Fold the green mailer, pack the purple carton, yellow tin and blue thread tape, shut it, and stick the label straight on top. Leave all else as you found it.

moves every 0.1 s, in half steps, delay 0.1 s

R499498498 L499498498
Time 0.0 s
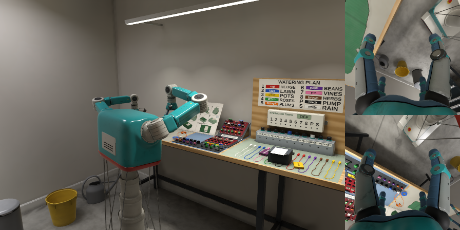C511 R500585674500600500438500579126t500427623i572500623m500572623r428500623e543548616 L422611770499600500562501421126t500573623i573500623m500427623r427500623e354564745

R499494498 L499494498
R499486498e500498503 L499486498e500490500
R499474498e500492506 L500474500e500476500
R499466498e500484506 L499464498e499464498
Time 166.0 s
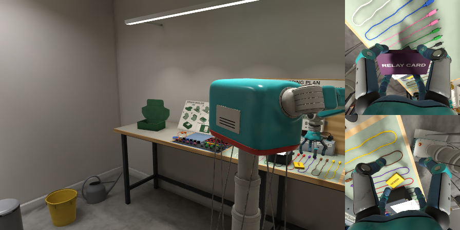C511 R690614575500600500404500529089t500449623i551500623m500551623r449500623e702531507 L658602644500600501541500591078t500547623i545500623m500456623r456500623e598547684

R497512561502496499500 Li481501497m504517497r515501498
R497510561502496499500 Li481501497m504517497r515501498
R498510562500494500500 Li481501497m504517497r515501498
R498512562500494500500 Li481501497m504517497r515501498
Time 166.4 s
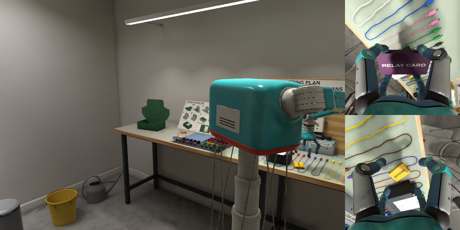C511 R690617589500600500403500525089t500449623i551500623m500551623r449500623e696536519 L658602644500600501541500591078t500547623i545500623m500456623r456500623e598547684

R496520551 Li481501497m504517497r515501498
R497532524 Li480501497m504517497r515501498
R500540506e482524513 Li480501497m504517497r515501498
R502542499 Li481501497m504517497r515501498
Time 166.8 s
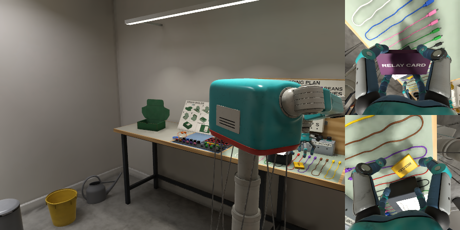C511 R689623597499600499403499524089t500449623i551500623m500551623r449500623e687542529 L658602644500600501541500591078t500547623i545500623m500456623r456500623e598547684

R499530498 Li482501497m504517497r515501498
R497514500 Li481501497m504517497r515501498
R500500500500500497500 Li481501497m504517497r515501498
Li481501497m504517497r514501498
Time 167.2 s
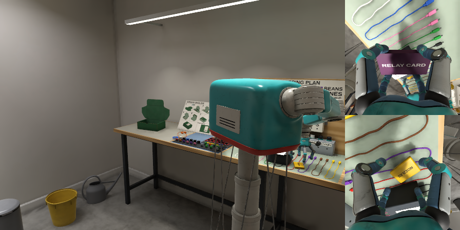C511 R689629598500600500403500524089t500449623i551500623m500551623r449500623e685546530 L658602644500600501541500591078t500547623i545500623m500456623r456500623e598547684

Li481501497m504517497r514501498
Li481501497m504517497r514501498
Li481501497m504517497r514501498
Li481501497m504517497r514501498
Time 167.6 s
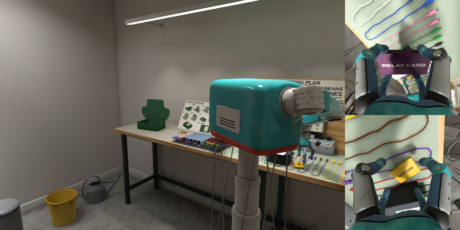C511 R689629598500600500403500523089t500449623i551500623m500551623r449500623e685546531 L658602644500600501541500591078t500547623i545500623m500456623r456500623e598547684

Li481501497m504517497r514501498
Li481501497m504517497r514501498
R502496499 Li481501497m504517497r514501498
Li481501497m504517497r514501498
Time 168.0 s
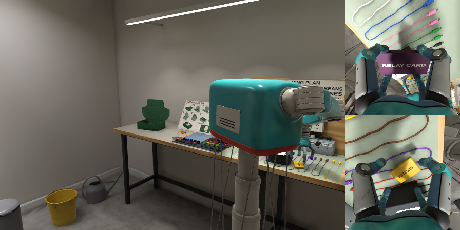C511 R689629598500600500403500523089t500449623i551500623m500551623r449500623e685546531 L658602644500600501541500591078t500547623i545500623m500456623r456500623e598547684

R499500498 Li481501497m504517497r514501498
R499514498500498500500 Li481501497m504517497r514501498
R499530498500494500500 Li481501497m504517497r514501498
R499540498 Li481501497m504517497r514501498
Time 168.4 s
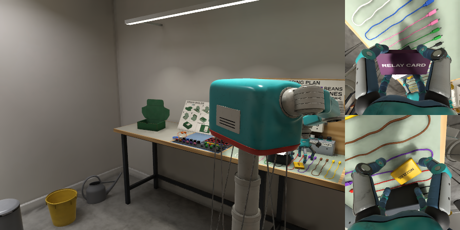C511 R690631597500600500403500522089t500449623i551500623m500551623r449500623e685547531 L658602644500600501541500591078t500547623i545500623m500456623r456500623e598547684

R499540498 Li481501497m504517497r514501498
R499534498 Li481501497m504517497r514501498
R500524500 Li481501497m504517497r514501498
R507512499502506499500 Li481501497m504517497r514501498
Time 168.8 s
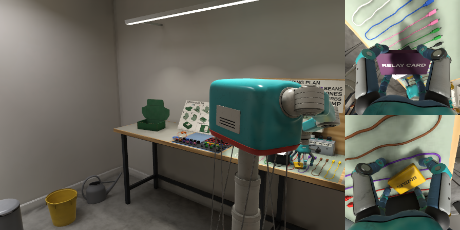C511 R690640597500600500402500521089t500449623i551500623m500551623r449500623e680554532 L658602644500600501541500591078t500547623i545500623m500456623r456500623e598547684

R513500497502510499500 Li481501497m504517497r514501498
R518496493500512500500 Li481501497m505517497r514501498
R518496493500510500500 Li481501497m505516497r514501498
R515498495500508500500 Li481501497m505516497r514501498
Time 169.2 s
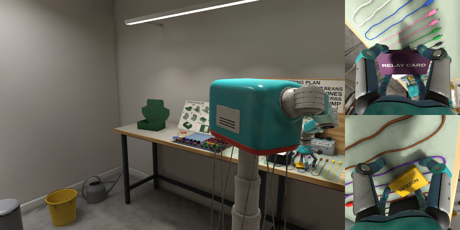C511 R693641596500600500404500528089t500449623i551500623m500551623r449500623e680555532 L658602644500600501541500591078t500547623i545500623m500456623r456500623e598547684

R510496497500506500500 Li481501497m505517497r514501498
R503496497 Li481501497m505517497r514501498
Li481501497m505517497r513501498
Li481501497m505516497r513501498
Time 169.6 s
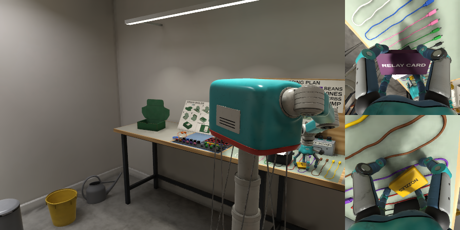C511 R695641596500600500405500531089t500449623i551500623m500551623r449500623e680555532 L658602644500600501541500591078t500547623i545500623m500456623r456500623e598547684

Li481501497m505516497r513501498
Li481501497m505516497r514501498
Li481501497m505517498r514501498
R497498500e496512495 Li481501497m505517498r513501498
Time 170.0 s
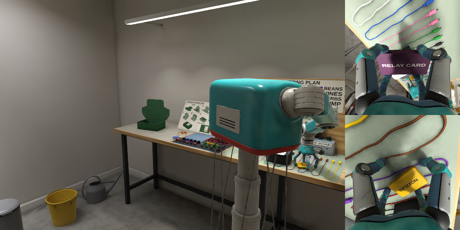C511 R695641596500600500405500531089t500449623i551500623m500551623r449500623e680555532 L658602644500600501541500591078t500547623i545500623m500456623r456500623e598547684

Re495520494 Li481501497m505516498r513501498
Re495520494 Li480501497m505517497r513501498
R494496502t500509500i492500500m500492500r508500500 Li480501497m505517497r513501498
R484498506500502500500t500513500i488500500m500487500r512500500e492514499 Li481501497m505517497r513501498
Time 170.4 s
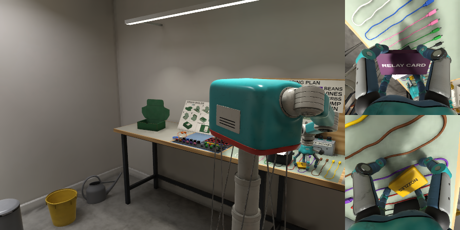C511 R695641596500600500405500531089t500449623i551500623m500551623r449500623e679558531 L658602644500600501541500591078t500547623i545500623m500455623r456500623e598547684

R478496508t500501500i498500500m500498500r502500500 Li482501497m505517497r513501498
R478496508500504500500t500504500i492500500m500492500r508500500 Li481501497m505517497r513501498
R485496507t500508499i486500498m500487498r514500498 Li481501497m505517497r513501498
Rt500513498i481500497m500482497r519500497 Li481501497m505516497r513501498
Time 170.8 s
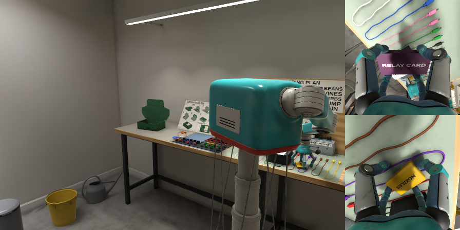C511 R691641598500600500406500533070t500458623i543500623m500541623r457500623e677560531 L658602644500600501541500591078t500547623i545500623m500456623r456500623e598547684

Li481501497m505516497r513501498
Li481501497m505516497r513501498
Rt500494502i495500500m500501501r505500500 Li481501497m505517497r513501498
Li481501497m505517497r513501498
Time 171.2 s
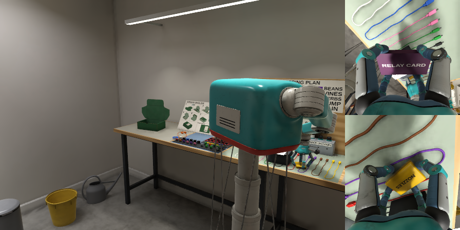C511 R691641598500600500406500533056t500468621i542500623m500538623r458500623e677560532 L658602644500600501541500591078t500547623i545500623m500455623r456500623e598547684

R499494498i493500500r506500500 Li481501497m505516497r513501498
R499488498m500499500r508500499 Li481501497m505516497r513501498
R499478498i491500499r509500499 Li481501497m505516497r513501498
R497462500m500498500r510500499 Li481501497m505516498r513501498
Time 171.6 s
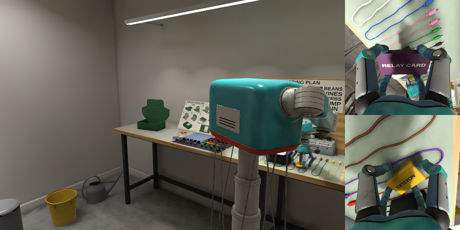C511 R691639598500600500406500533065t500462623i543500624m500540624r457500624e678560531 L658602644500600501541500591078t500547623i545500623m500455623r456500623e598547684

R497446500i490500499r510500499 Li481501497m505516498r513501498
R499432498i489500499m500497500r511500499 Li481501497m505516498r513501498
R497422497i488500498m500497499r512500498 Li481501497m505517498r513501498
R497416500i487500498r513500498 Li481501497m505517498r513501498
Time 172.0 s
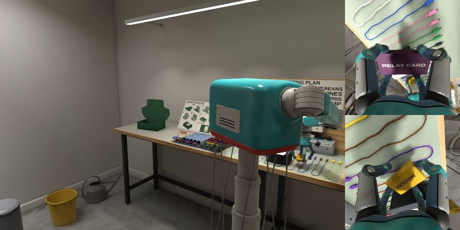C511 R691627598500600500406500533064t500462623i543500624m500539624r458500624e683555528 L658602644500600501541500591078t500546623i545500623m500455623r456500623e598547684

R498416486i486500498m500497499 Li481501497m505517497r513501498
R503420458r514500498 Li481501497m505517497r513501498
R508434427i485500498r515500498 Li481501497m505517497r513501498
R513454402498502501500i484500497e555478408 Li481501497m505516497r513501498
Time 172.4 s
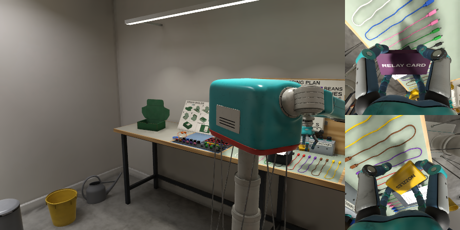C511 R692610592501600500406501533064t500462623i542500624m500539623r458500624e692546521 L658602644500600500541500591078t500547623i545500623m500455623r456500623e598547684

R514474390498504501500m500496500r516500497e549482394 Li481501497m505516497r513501498
R513486386498504501500i483500497r517500497 Li481501497m505516497r513501498
R514490385498504501500i482500497r518500497 Li481501497m505516497r513501498
R516492383500504503500i482500496m500496499r518500496 Li481501497m505516497r513501498
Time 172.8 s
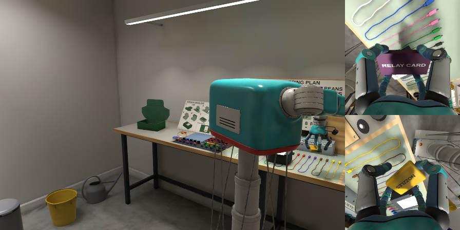C511 R696605568501600500407501536064t500462623i542500624m500539623r458500624e703543499 L658602644500600500541500591078t500547623i545500623m500455623r456500623e598547684

R516492383501504502500i481500496r519500496 Li481501497m505516497r513501498
R516492383500504500500i480500496r520500496 Li481501497m505516498r513501498
R514490385498504501500i480500495m500496499 Li481501497m505516498r513501498
R516490383498504501500i479500495r521500495 Li481501497m505516498r513501498
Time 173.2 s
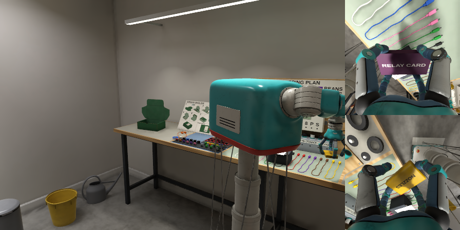C511 R700603542500600501408500539064t500462623i542500624m500539623r458500623e705541473 L658602644500600500541500591078t500547623i545500623m500455623r456500623e598547684

R513492407500504500500i478500495r522500495 Li481501497m505517498r513501498
R505496454m500495500 Li481501497m505517498r513501499
Ri477500495r523500495 Li481501497m506517498r513501499
Ri477500494r524500494 Li481501497m506517497r513501498
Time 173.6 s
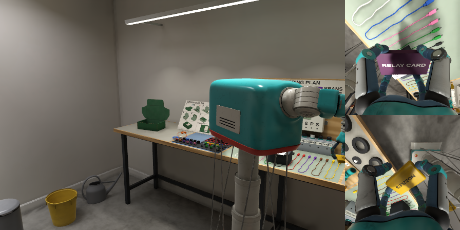C511 R702603526500600501409500541064t500462623i542500623m500539623r458500623e701537454 L658601644500600501541499591078t500546623i545500623m500455623r456500623e598547684

Ri476500494 Li481501497m506517497r513501498
Rm500495499r525500494 Li481501497m506517497r513501498
Ri475500493r525500493 Li481501497m506516497r513501498
Ri474500493r526500493 Li481501497m506516497r513501498
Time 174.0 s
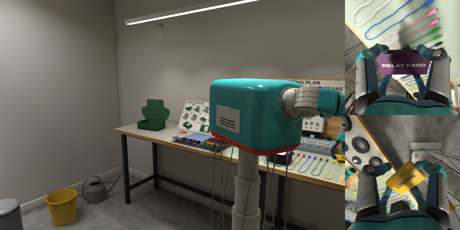C511 R703603527500600500409500541064t500462623i542500623m500539623r458500623e701537454 L658601644500600501541500591077t500546623i545500623m500455623r456500623e598547684

Rr527500493 Li481501497m506516497r513501498
Ri473500493 Li481501497m506516497r513501498 B500500501
Ri473500492r528500492 Lt501489499i481501497m506516498r513501498 B499500504
Ri472500492 Lt501489499i481501497m506516498r513501498 B498500507
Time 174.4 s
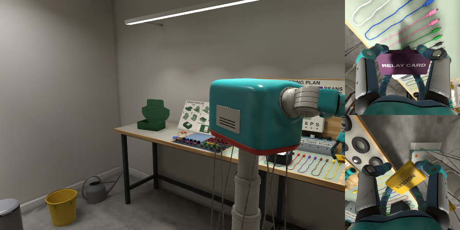C511 R703603527500600500409500541063t500462623i542500623m500539623r458500623e701537454 L658602644500600501541500591077t500546623i545500623m500455623r456500623e598547684

Rr529500492 Li481501497m506516498r513501498 B498500511
Ri471500491m500494499r529500491 Li480501497m506517498r513501499 B498500514
Ri470500491r530500491 Li480501497m506517498r513501499 B497501516
Li481501497m506517497r513501498 B496501516
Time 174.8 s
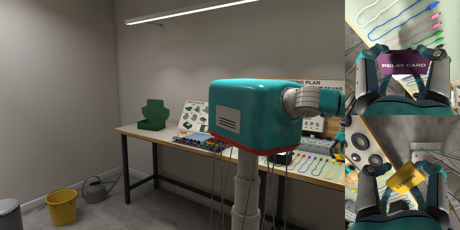C511 R702603529500600500408500539063t500462623i542500623m500539623r458500623e703537456 L654602645500600501539500592077t500546623i545500623m500455623r456500623e594547683

Ri469500491r531500491 Li482501497m506517497r513501498 B496502517
Ri469500490r532500490 Li482501497m506517497r513501498 B496503519
Ri468500490 Li482501497m506517497r513501498 B496503519
Li482501497m506517497r513501498 B496504519
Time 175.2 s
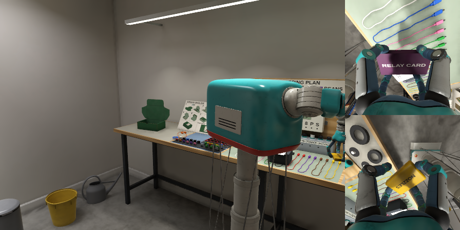C511 R701603533500600500406500534063t500462623i542500623m500539623r458500623e705537460 L648602646500600501535500594077t500546623i545500623m500455623r456500623e586547682

R497496500i467500489r533500489 Li482501497m506517497r513501498 B497505520
L497496500i482501497m506517497r513501498 B497505519
Ri466500489r534500489 Li482501497m506517497r513501498 B496506516
Ri466500488r535500488 Li482501497m506517497r513501498 B496507514
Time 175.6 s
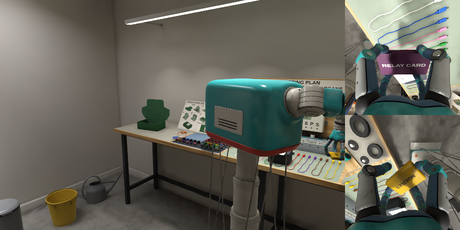C511 R701603537500600500405500530063t500462623i542500623m500539623r458500623e708537464 L643602648500600501530500595077t500546623i545500623m500455623r456500623e579547680

R497496497i465500488 L497496497i482501497m506517497r513501498 B497507512
Li482501497m506517497r513501498 B497508509
Ri464500487r536500487 Li482501497m506517497r513501498 B497508506
Li482501497m506517497r513501498
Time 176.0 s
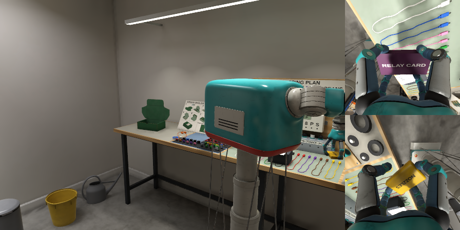C511 R701603540500600500404500527063t500462623i542500623m500539623r458500623e710537467 L639602649500600500527500596077t500546623i545500623m500455623r456500623e574547679

Ri463500487r537500487 Li482501497m506517497r513501498 B496509505
Ri463500486r537500486 Li482501497m506517497r513501498 B494509510
Rr538500486 Li482501497m506517497r513501498 B493509520
Ri462500486 L497498500i482501497m506517497r513501498 B492509529
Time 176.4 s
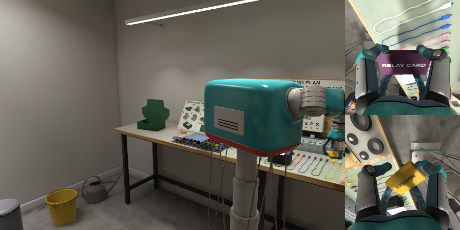C511 R700603541500600500403500526063t500462623i541500623m500539623r459500623e711537468 L637601649500600500526500597077t500546623i545500623m500455623r456500623e572547678

Li482501497m506517497r513501498 B490510537
R498498501i461500485m500493498r539500485 Li482501497m506517497r513501498 B488511546
L496496498i482501497m506517497r513501498 B487512556
R497496500 Li482501497m506517497r513501498 B486513565
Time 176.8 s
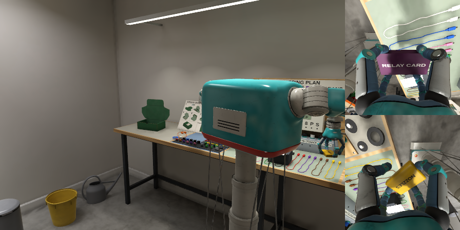C511 R697603548500600500401500517063t500462623i541500623m500538623r459500623e714537475 L625602650500600501517500598077t500546623i545500623m500455623r456500623e559547674

R498496501 L498498501i482501497m506517497r513501498 B484514572
Li482501497m506517497r513501498 B482515581
Rm500494499 Li482501497m506517497r513501498 B481517590
R497498500 L497496500499498498500i482501497m506517497r513501498 B481518596
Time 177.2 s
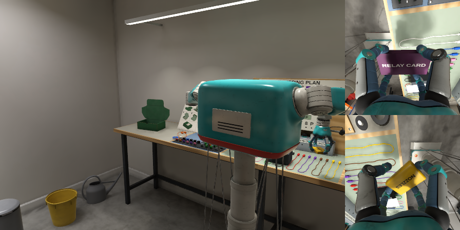C511 R691602560500600500400500502063t500462623i541500623m500538623r459500623e718537490 L603601649500600501502499600077t500546623i545500623m500455623r456500623e536547664

R500498503 L498498501i482501497m506517497r513501498 B480520602
L497498500500500500500i482501497m506517497r513501498 B480522606
Rm500493500 Li482501497m506517497r513501498 B481524607
Li482501497m506517497r513501498 B481526609
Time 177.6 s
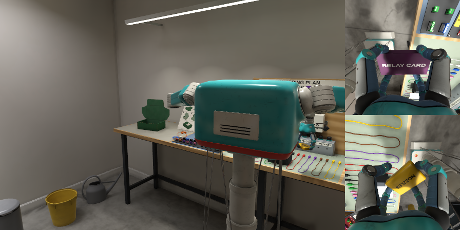C511 R679602576500600500402500480063t500462623i541500623m500538623r459500623e721537513 L574601643500600500479500598077t500546623i545500623m500455623r456500623e505547643

Li482501497m506517497r513501498 B481528611
Li482501497m506517497r513501498 B482530612
R499498498 Li482501497m506517497r513501498 B484533610
Li482501497m506517497r513501498 B486535608
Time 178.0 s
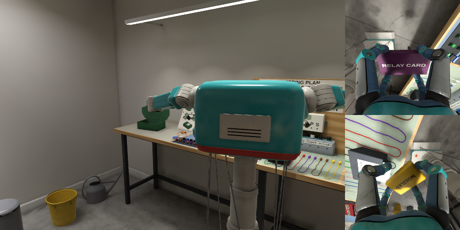C511 R662602589500600500410500456063t500462623i541500623m500538623r459500623e718537539 L544601629500600500456500590077t500546623i545500623m500455623r456500623e477547613

Li482501497m506517497r513501498 B487536609
Li482501497m506517497r513501498 B488538608
Li482501497m506517497r513501498 B488539604
Li482501497m506517497r513501498 B489541599
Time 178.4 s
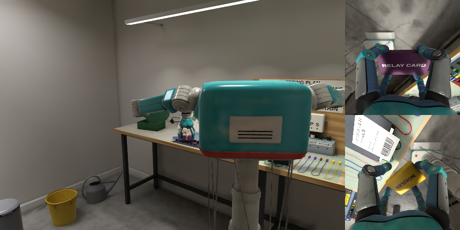C511 R644603600500600500423500436063t500462623i541500623m500538623r459500623e710538565 L519601611500600500436500577077t500546623i545500623m500455623r456500623e458547579

Li482501497m506517497r513501498 B489543596
Li482501497m506517497r513501498 B490545592
Rm500493498 Li482501497m506517497r513501498 B490546588
Li482501497m506517497r513501498 B491548581
